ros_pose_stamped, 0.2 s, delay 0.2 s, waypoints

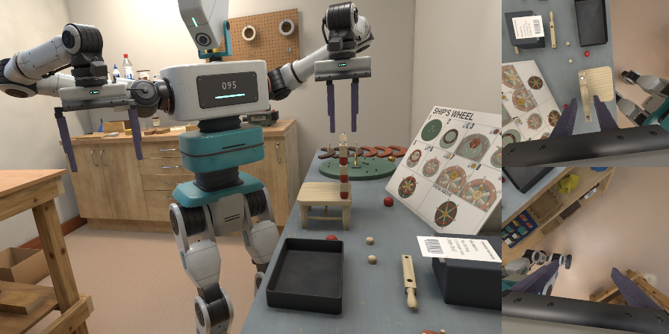R 284 -389 246, 0 0 -100, 0 -100 0, 128. L 468 155 257, 0 0 -100, -70 -72 0, 40. Base. Camera 1086 -444 392, -86 45 -25, 48 87 -9
right_pose: {position: {x: 0.2842, y: -0.3891, z: 0.2461}, orientation: {x: 1.000, y: 0.000, z: 0.000, w: 0.000}}
right_gripper: {position: 0.1280}
left_pose: {position: {x: 0.4685, y: 0.1546, z: 0.2566}, orientation: {x: 0.927, y: -0.376, z: 0.000, w: 0.002}}
left_gripper: {position: 0.0399}
base: {forward: 0.0000, left: 0.0000, turn_left: 0.000}

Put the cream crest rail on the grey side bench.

right_pose: {position: {x: 0.2843, y: -0.3889, z: 0.2461}, orientation: {x: 1.000, y: 0.000, z: 0.000, w: 0.000}}
left_pose: {position: {x: 0.4683, y: 0.1547, z: 0.2273}, orientation: {x: 0.927, y: -0.376, z: -0.001, w: 0.002}}
base: {forward: -0.0002, left: -0.0001, turn_left: 0.000}
